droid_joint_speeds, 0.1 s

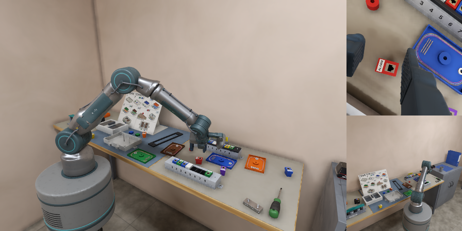R joints 76 39 88 47 56 70, 330 -584 89, 61 4 -79, 8 -100 1, 53. Torso joints 119. Base. Camera -597 -756 597, 89 33 -32, 35 -94 0

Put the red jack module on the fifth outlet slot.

[0.02, 0.07, -0.01, 0.07, -0.01, -0.03, 0.42, 0.000, 0.000, 0.000, 0.00]
